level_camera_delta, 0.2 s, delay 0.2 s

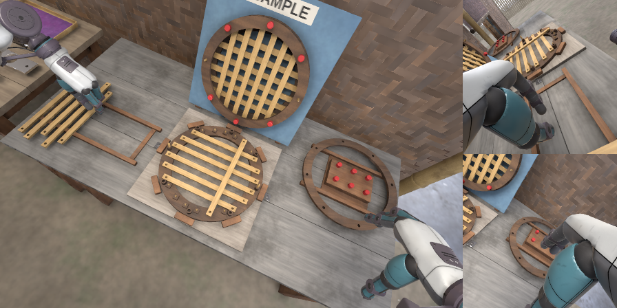R 343 453 42, 0 100 0, 37 0 93, 119, tips 21 -14 152, 30 130 154, 6 130 155. L -355 631 484, 9 100 -3, -91 9 39, 4, tips 29 -41 154, 30 -81 155, 7 -50 81. Base. Camera 729, 12 87 47, 99 -13 0

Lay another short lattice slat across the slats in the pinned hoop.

R500500500t500500500 L450536521500501501501t499501501i500500500m500500500 B500500500
